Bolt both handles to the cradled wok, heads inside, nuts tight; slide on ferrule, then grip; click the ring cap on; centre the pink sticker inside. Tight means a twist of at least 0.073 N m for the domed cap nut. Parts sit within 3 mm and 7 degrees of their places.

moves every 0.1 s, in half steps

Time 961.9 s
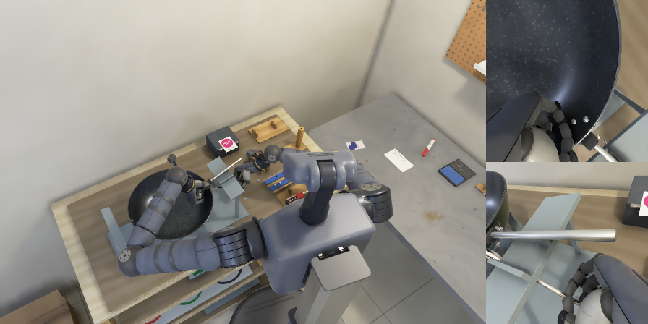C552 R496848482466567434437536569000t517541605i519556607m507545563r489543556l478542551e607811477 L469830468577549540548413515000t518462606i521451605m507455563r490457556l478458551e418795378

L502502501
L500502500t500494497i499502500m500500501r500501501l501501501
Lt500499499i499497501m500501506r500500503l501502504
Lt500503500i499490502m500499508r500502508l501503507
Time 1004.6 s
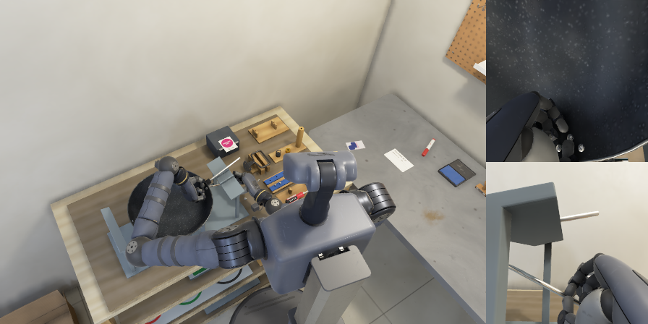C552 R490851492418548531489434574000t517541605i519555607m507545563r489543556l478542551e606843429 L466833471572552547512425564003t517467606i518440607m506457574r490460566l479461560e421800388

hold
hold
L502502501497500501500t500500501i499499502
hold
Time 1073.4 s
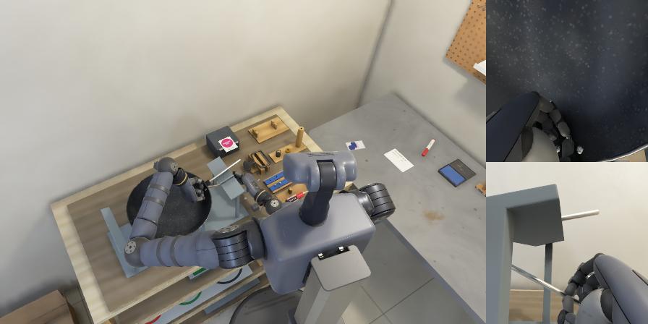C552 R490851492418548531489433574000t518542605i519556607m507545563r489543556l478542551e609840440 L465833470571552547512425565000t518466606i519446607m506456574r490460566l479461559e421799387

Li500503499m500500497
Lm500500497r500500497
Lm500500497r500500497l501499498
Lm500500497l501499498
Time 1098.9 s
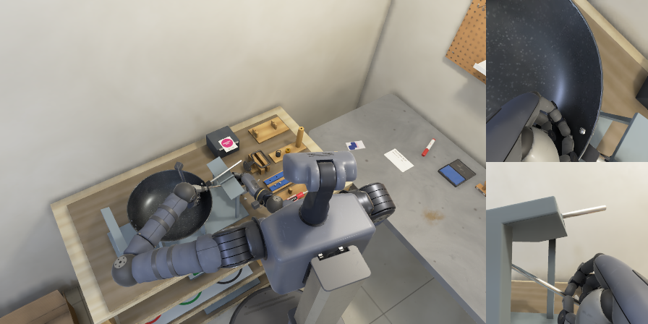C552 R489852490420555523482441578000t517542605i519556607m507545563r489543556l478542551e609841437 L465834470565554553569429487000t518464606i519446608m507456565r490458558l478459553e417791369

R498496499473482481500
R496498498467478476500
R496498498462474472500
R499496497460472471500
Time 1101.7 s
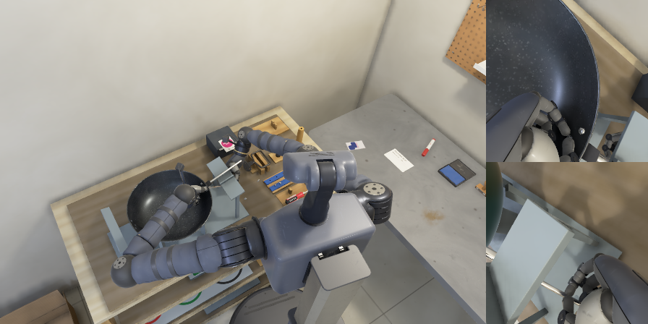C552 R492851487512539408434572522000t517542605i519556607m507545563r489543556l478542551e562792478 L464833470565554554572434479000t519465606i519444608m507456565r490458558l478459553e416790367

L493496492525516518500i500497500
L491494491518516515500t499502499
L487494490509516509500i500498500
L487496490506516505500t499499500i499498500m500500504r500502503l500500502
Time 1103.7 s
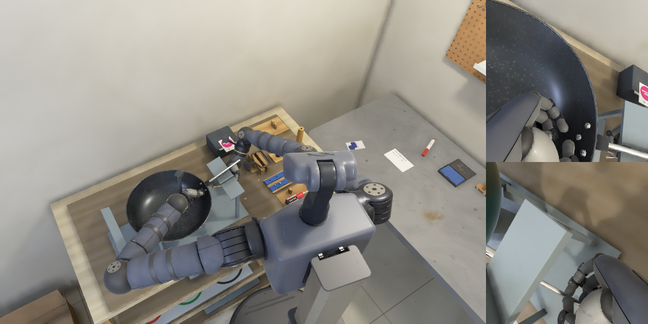C552 R492852487511539409434572523000t517542605i519556607m507545563r489543556l478542551e561792477 L461832467568554549573448455004t518467606i518439608m506457574r490460566l478461560e415781359

hold
hold
R499500502508504506500 L502500501495496498500
R499500502517510512500 L502500501490490493500
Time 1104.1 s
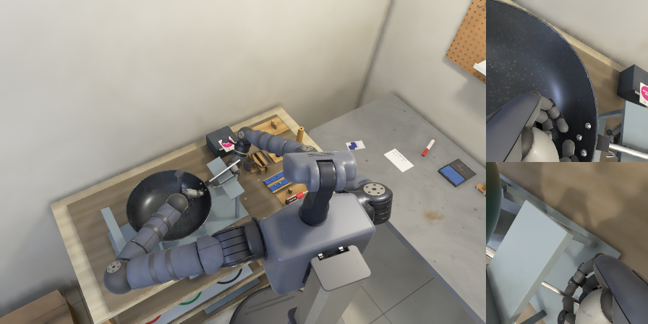C552 R491852488510542410434570525000t517542605i519556607m507545563r489543556l478542551e564792479 L461832467568554549573447457004t518467606i518439608m506457574r490460566l478461560e415782360

R504498502520512514500 L504498502487488490500
R504498502522512514500 L504500502487490490500
R500498500521514516500 L501500503489490491500
R499498497521514516500e564496518 L501500503487488490500
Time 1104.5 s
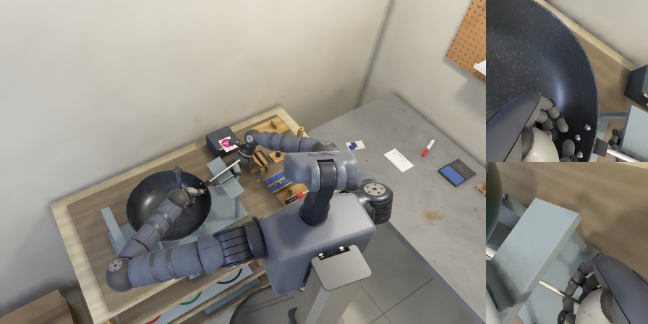C552 R491852488497556417430558542000t517542605i519556607m507545563r489543556l478542551e581793485 L461832468568554550572438468004t518467606i518439608m506457574r490460566l478461560e415784362

R501500498530520520500 L501502503477480483500
R504500502544528529500 L504502506466470474500
R504498500544530533500e578470517 L506502505464470473500
R502494495533522528500 L505500504470478478500
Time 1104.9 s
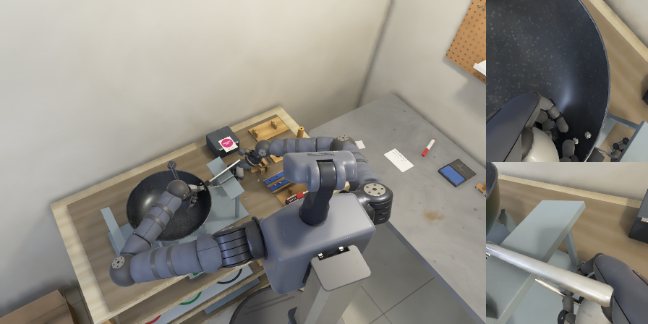C552 R491853489471574439432529567000t517542605i519556607m507545563r489543556l478542551e598789489 L462833469568553551563423497004t518467606i518439608m506457574r490460566l478461560e416789368

R499496493526516520500 L501500503477484483500
R497500492523514517500 L500500500478486486500
R499500493522514519500 L502500501478486486500
R501500498526518520500e543600454 L504500502477484483500
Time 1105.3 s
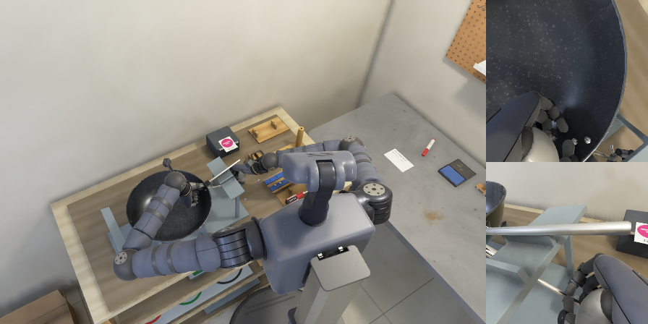C552 R490853488454578457437506577000t517542605i519556607m507545563r489543556l478542551e605792488 L462833469568553550552417518004t518467606i518439608m506457574r490460566l478461560e417792374

R502500501531522523500e543634425 L505500502471482481500
R502500501537524525500 L504500502468480479500
R502502501537524525500 L504500502467478476500
R502500501523516517500 L504502502465476475500
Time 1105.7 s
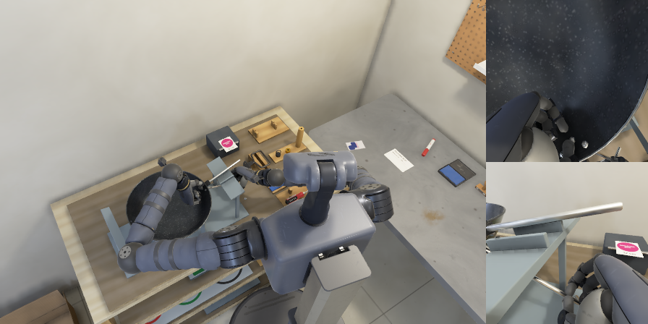C552 R489853489436575485452476584000t517542605i519556607m507545563r489543556l478542551e613818471 L463833469570553548534417544004t518467606i518439608m506457574r490460566l478461560e418795381

L504502502465478475500
R499500502502502501500 L505502504471482481500
L503500503480488486500
L502500501490494493500
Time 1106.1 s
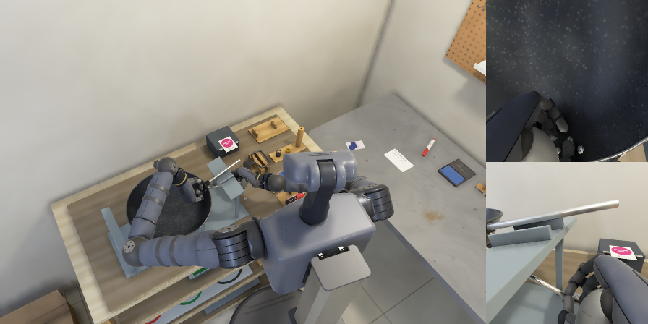C552 R490853490433574490455471585000t517542605i519556607m507545563r489543556l478542551e613822467 L464833470571553546515425564004t518467606i518439608m506457574r490460566l478461560e420797386

L503500499497498497500
hold
R500500500
hold
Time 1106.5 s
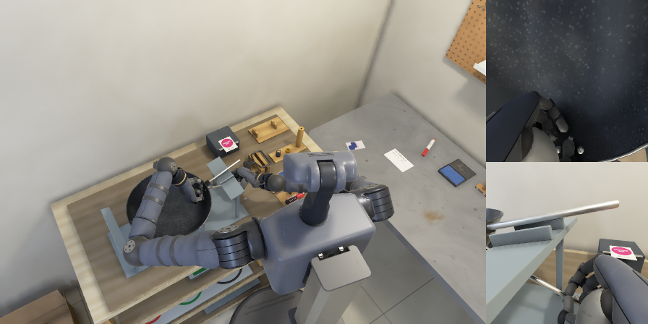C552 R490853490433574490455471585000t517542605i519556607m507545563r489543556l478542551e613822467 L464833470571553546513425565004t518467606i518439608m506457574r490460566l478461560e420797387

hold
R500498500518512513500
R500498500535522525500 L500500500
R502500496534524526500e481594353
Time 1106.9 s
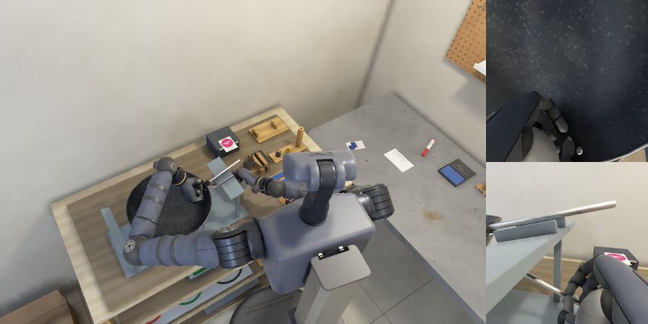C552 R489852491427568504465457583000t517542605i519556607m507545563r489543556l478542551e613831456 L464833470571553546513425565004t518467606i518439608m506457574r490460566l478461560e420797387

R501500498530520522500
R503502499529520519500
R503504499520514514500
hold
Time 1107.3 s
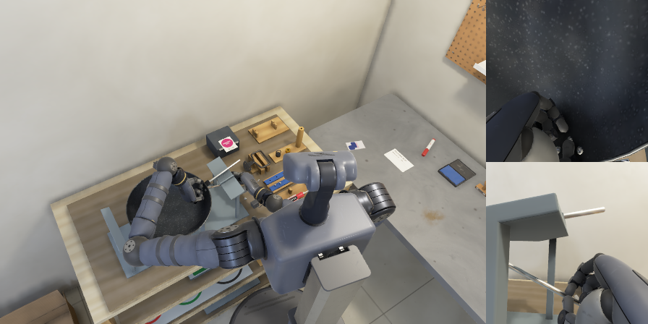C552 R489852491420555526483438577000t517542605i519556607m507545563r489543556l478542551e605843428 L464833470572553546513425565004t518467606i518439608m506457574r490460566l478461560e420797387

R500500500 L502500501
hold
hold
hold
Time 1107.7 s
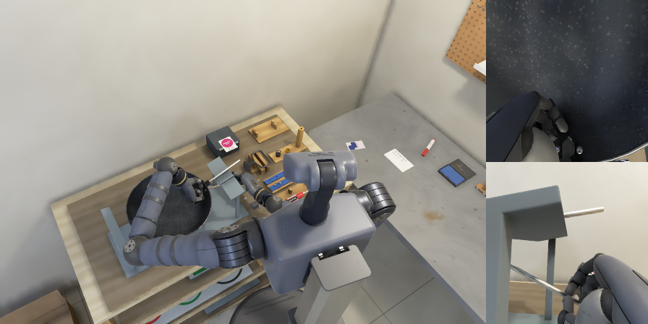C552 R489852491420554527483438576000t517542605i519556607m507545563r489543556l478542551e604844427 L464833470571553546513425565004t518467606i518439607m506457574r490460566l478461560e420797387

hold
Rt505522485i509470468
R500498500
hold
hold
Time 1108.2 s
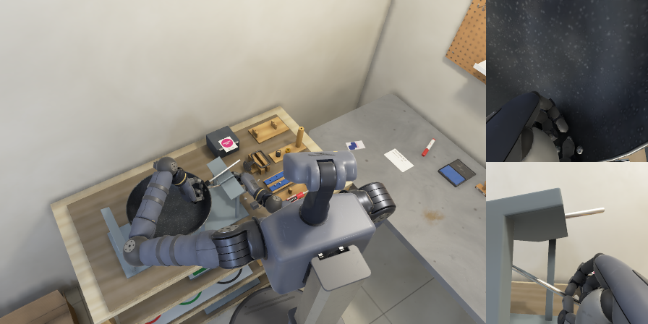C552 R489852491420554527483438576000t517542605i519556607m507545563r489543556l478542551e604844427 L464833470571553546513425565004t518467606i518439607m506457574r490460566l478461560e420797387

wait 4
L502500501
hold
hold
L502502501
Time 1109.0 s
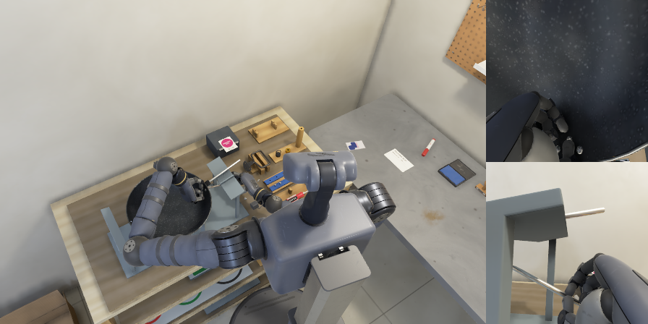C552 R489852491420554527483438576000t517542605i519556607m507545563r489543556l478542551e604844427 L464833470571553546513425565004t518467606i518439607m506457574r490460566l478461560e420797387

Li500500501
hold
hold
L502500501
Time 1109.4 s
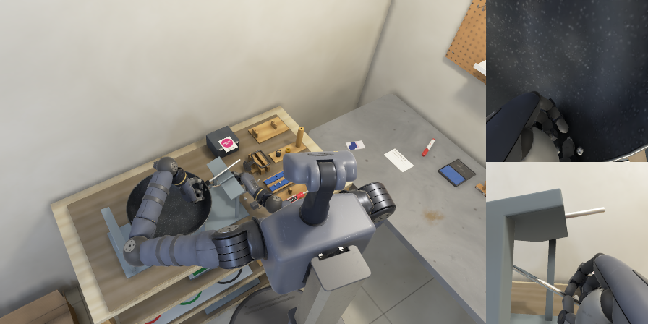C552 R489852491420554527483438576000t517542605i519556607m507545563r489543556l478542551e604844427 L464833470571553546513425565004t518467606i518440608m506457574r490460566l478461560e420797387

Lt500499501
hold
L502498501t500499500
hold
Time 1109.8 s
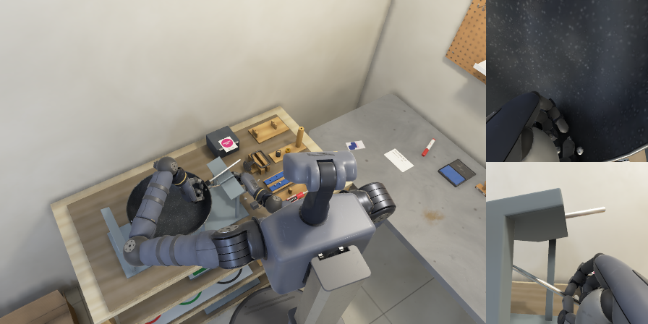C552 R489852491420554527483438576000t517542605i519556607m507545563r489543556l478542551e604844427 L464833470571553546513425565003t518467607i518440608m506457574r490460566l478461560e420797387

Li500499500
hold
L502500501i499499500
hold
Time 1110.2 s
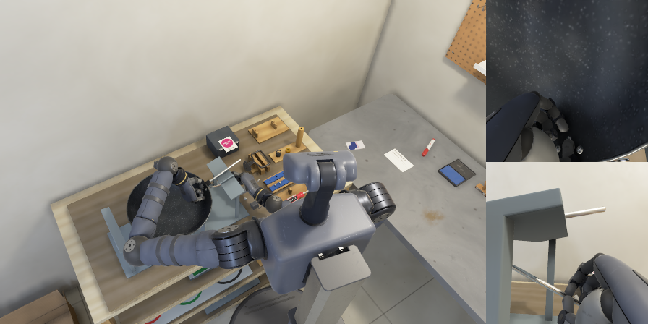C552 R489852491420554527483438576000t517542605i519556607m507545563r489543556l478542551e604844427 L465833470571553546513425565003t518466606i518439608m506457574r490460566l478461560e420797387

hold
hold
hold
Lt500497500i500504500
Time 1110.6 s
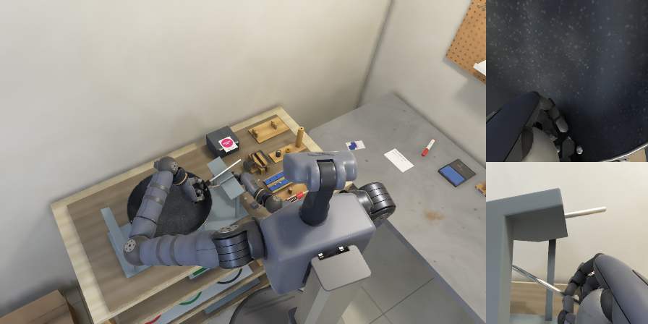C552 R489852491420554527483438576000t517542605i519556607m507545563r489543556l478542551e604844427 L465833470571553546513425565003t518466606i518439608m506457574r490460566l478461560e420797387

Lt500496500i501505500
Lt500501500i501505500
Li501505500
Li500505500
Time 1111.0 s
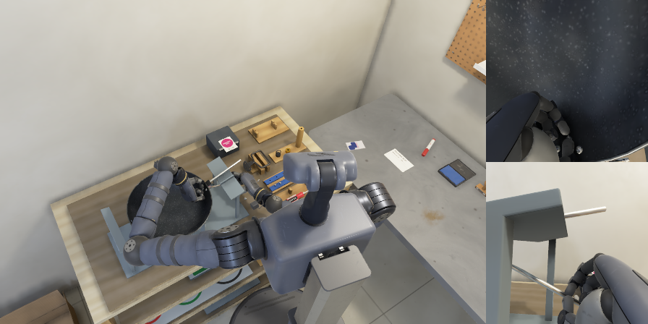C552 R489852491420554527483438576000t518542605i519556607m507545563r489543556l478542551e604844427 L465833470571553546513425565000t517466606i519445608m506457574r490460566l478461560e420797387

Li500501500
Lt500496499i500502499m500500499l501499499
Lt501494498i501504497m500500497r500500497l501499497
hold
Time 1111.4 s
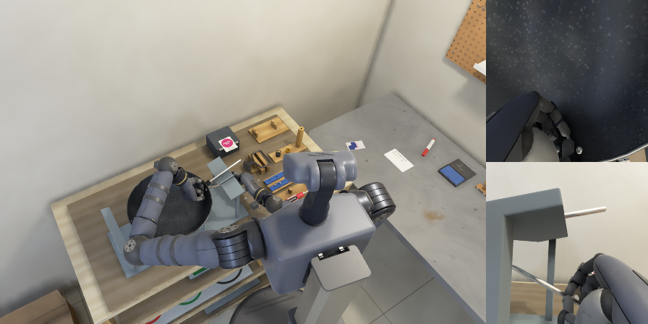C552 R489852491420554527483438576000t517542605i519556607m507545563r489543556l478542551e604844427 L465833470571553546513425565000t518466606i519446608m506457573r490460565l479461558e420797387

Lm500500497r500500497l501500497
Lm500500497r500500497l500500498
Lm500500497l500500498
Lm500500497r500500497l500500498
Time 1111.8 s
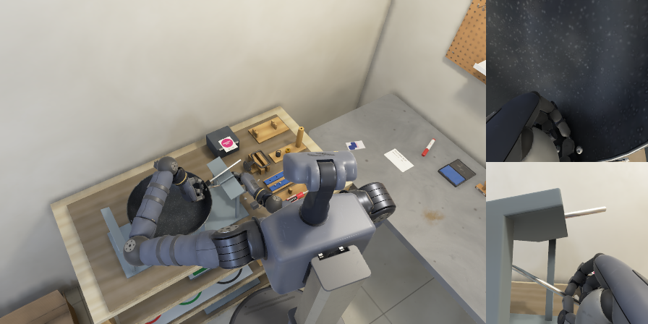C552 R489852491420554527483438576000t518542605i519556607m507545563r489543556l478542551e604844427 L465833470571553546513425565000t518465607i519446608m506456569r491460561l479460555e420797387

hold
Lm500500497r500499497l500499498
hold
Lt500494497m500500497l500499498
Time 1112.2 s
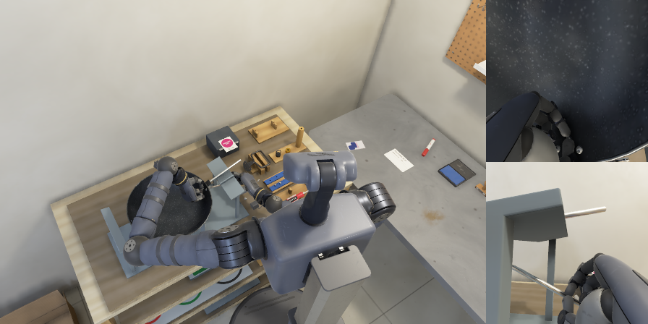C552 R489852491420554527483438576000t517542605i519556607m507545563r489543556l478542551e604844427 L465833470571553546513425565000t518465607i519446608m507456566r491459558l479459553e420797387

Lr499499499
R499498497
R496496498 L500500500502502501500m500499498r499499499l500499499
R495494498490494493500e523482565 L500500500514508508500
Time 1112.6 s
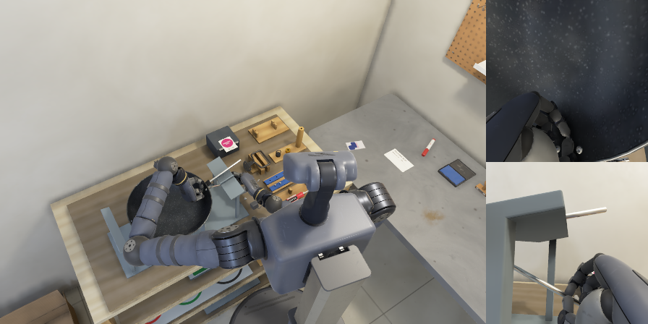C552 R489852491420555526483438577000t517542605i519556607m507545563r489543556l478542551e604844427 L464833470572553546515424564000t517465606i519446608m507456563r490458557l478459551e420797387

R496494498478486486500 L502502501525514518500
R498498499471480481500 L504502502530518520500m500499500r500498499
R498498499470478478500 L503500499532520521500
R496496498465476475500 L503502499539524524500e489482466
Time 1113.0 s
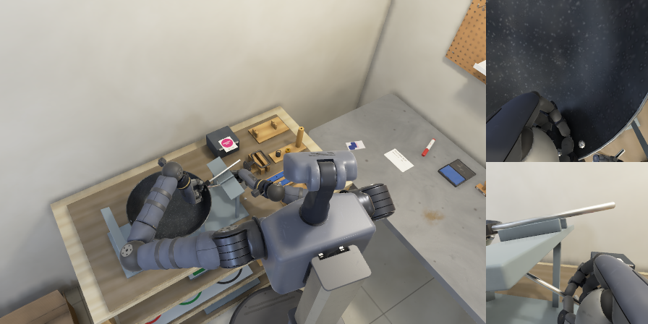C552 R489852490427569502464459584000t517542605i519556607m507545563r489543556l478542551e612833452 L464833470570553549535416542000t518464606i519446608m507455563r490457556l478458551e419796382

R496498498460474471500 L502502501545528527500
R498496499460474471500 L502502501544530529500
R500494500462474472500 L502502501540528527500
R500496500465476475500 L502502501539524524500
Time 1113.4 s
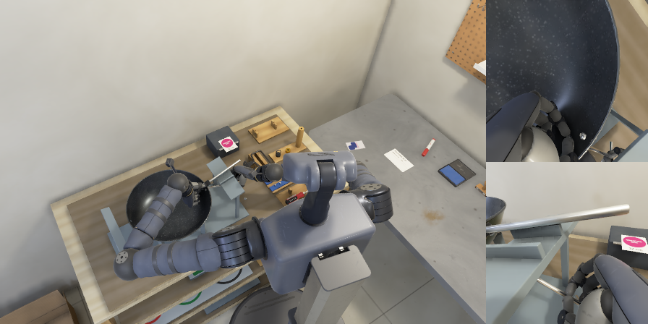C552 R489853489445578469443493582000t518542605i519556607m507545563r489543556l478542551e611812476 L464834471569552551557418505000t518464606i519446608m507455563r490457556l478458551e417792374

R499496502467478476500 L502500501537522521500
R498496504468478474500e459420547 L503500499524516515500
R498496504468478474500
R497498501467478476500e453476512
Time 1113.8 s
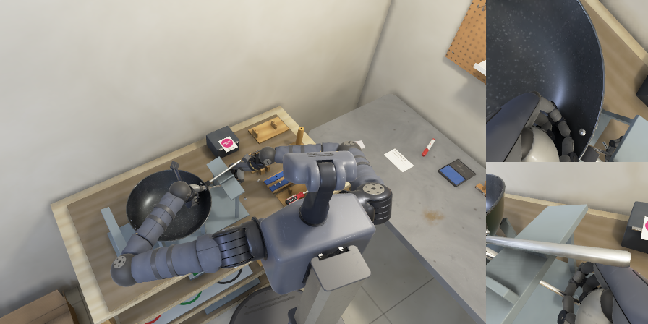C552 R490853489466575444432522570000t518542605i519556607m507545563r489543556l478542551e602795487 L464834470569551551564424488000t518464606i519446608m507455563r490457556l478458551e416790369

R497498501463476475500
R497500501457472470500
R497498501457472470500
R497498497466478478500
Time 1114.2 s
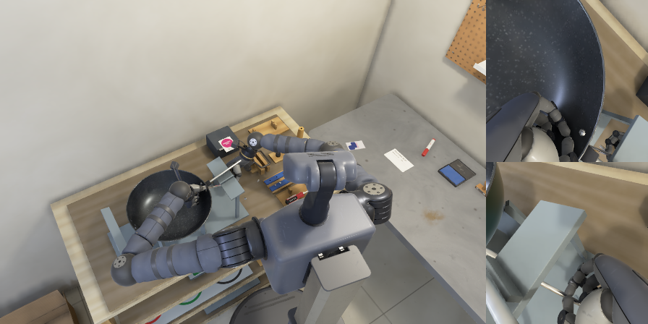C552 R491852488494559419429554545000t517542605i519556607m507545563r489543556l478542551e586795486 L464834471569551552564424488000t518464606i519446608m507455563r490457556l478458551e416790369

R497498497476486485500
R499498497482488487500
R498500499483488488500
R496500498483490488500 L502500501t500496499
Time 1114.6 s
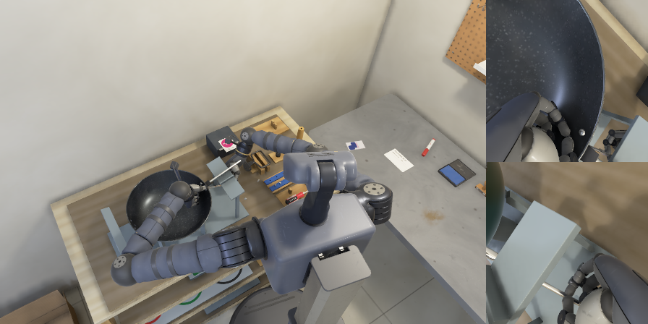C552 R491851488507546412431566530000t518542605i519556607m507545563r489543556l478542551e572794482 L464834471569551552564424489000t518464606i519446608m507455563r490457556l478458551e416790369

R496500498483490488500
R499498497488492492500
hold
hold
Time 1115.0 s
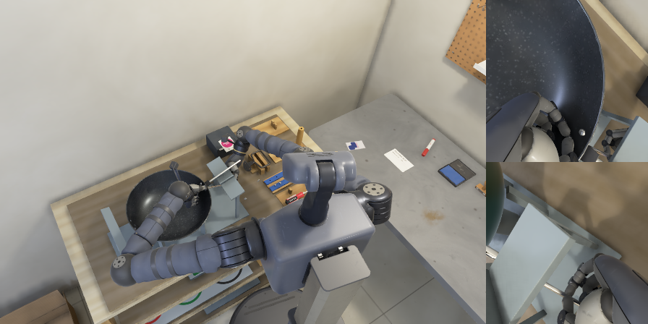C552 R491851488513540409433571522000t518542605i519556607m507545563r489543556l478542551e558792476 L464834471569550552564424488000t518464606i519446608m507455563r490457556l478458551e416790369

R499500497
Lt500497499
R498502499 Lt500499499i500502499
R500504500 L502500501499500497500t500501500i500499500
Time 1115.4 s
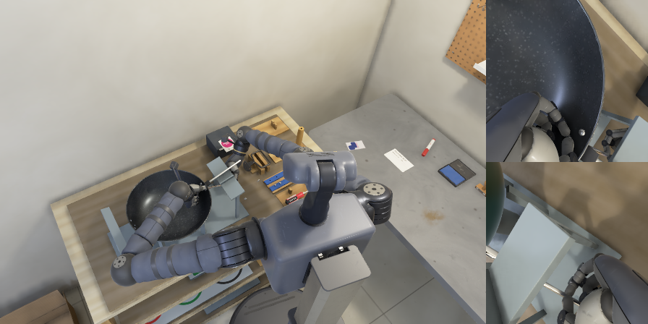C552 R491851488513540409433571522000t518542605i519556607m507545563r489543556l478542551e558792476 L464834471569550551564424489000t518464606i519446608m507455563r490457556l478458551e416790368

R502502501 L502500501482488487500t500502500i500498500
R502502501 L501498498459474475500t500503500i500496500
R500504504505504502500 L501498498459474475500t500504500
R501502503514510508500 L500500500471482482500t500501500i499497500m500500501
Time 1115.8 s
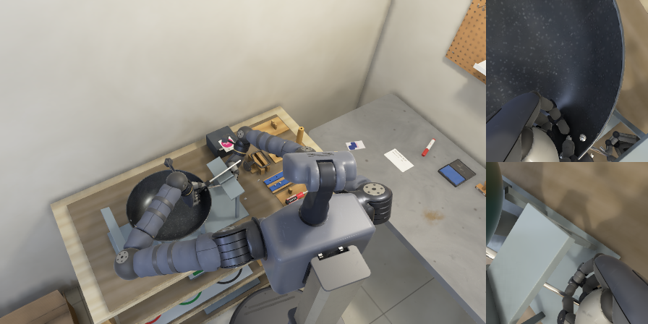C552 R491852488510543410433570525000t518542605i519556607m507545563r489543556l478542551e560792477 L464833470570552550551415517004t518468606i519442608m507455563r490457556l478458551e417793374

R504500500517512512500 L503500499480488486500i499497500m500501505r500502504l500502504
R505498498517512512500 L503498499483490488500m500501505
R503498499517512512500e567498521 L501498498483490490500m500501505r500501504l500501502
R501498498517512512500 L500498500483490490500i500499500m500500502r500500502l501500502
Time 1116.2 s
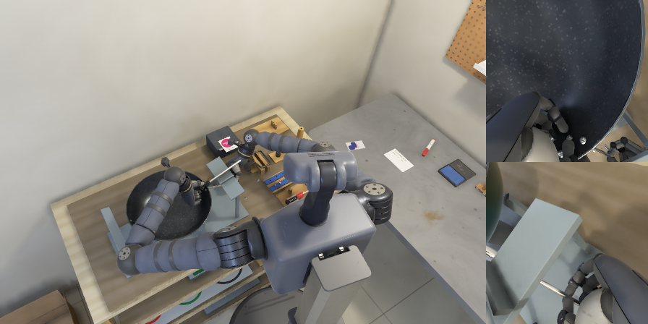C552 R491852488498554416430559540000t518542605i519556607m507545563r489543556l478542551e578794484 L464833470570552549541415532004t518467606i518440608m507456568r490459560l478460554e418794378

R500498500518512513500 L499500502483490488500m500500502r500501503
R502500501521514516500 L500500500480488486500m500500502r500502503
R504500500533522524500 L500498500468478479500r500502503l500500502
R504500500547532532500 L503498499456470471500m500500502r500500502
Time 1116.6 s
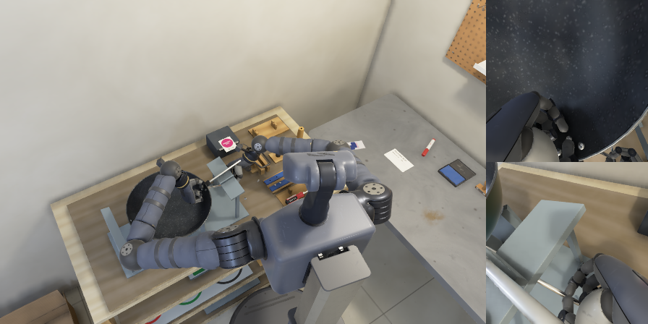C552 R491853489478570432430538561000t518542605i519556607m507545563r489543556l478542551e592794487 L464833470571552548523419554004t518467606i518439608m507456570r490461564l478460556e419795383

R502498496546530534500e577482510 L503498499462478476500m500500502r500500502l500500502
R500494491535522529500 L500498500481490489500m500500502l500500502
R499496493530518522500e535518491 Lm500500502r500500502
R498500495528518521500 Lm500500502
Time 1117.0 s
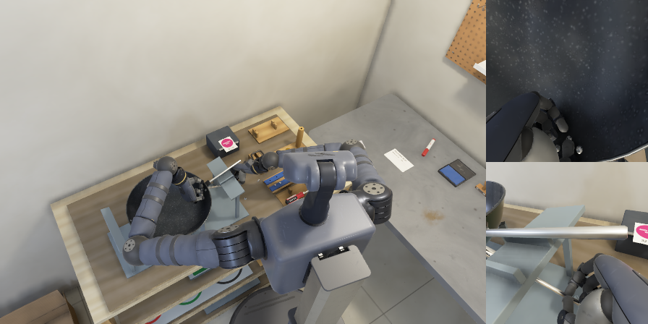C552 R490853489454578458437505578000t518542605i519556607m507545563r489543556l478542551e605794487 L464833470571553546513426566004t518467606i518439608m507456573r490460566l478460559e420797387

R499498497528520521500 Ll501501501
R503500499531522523500
R502500501536524527500e527608420
R500500500540526529500
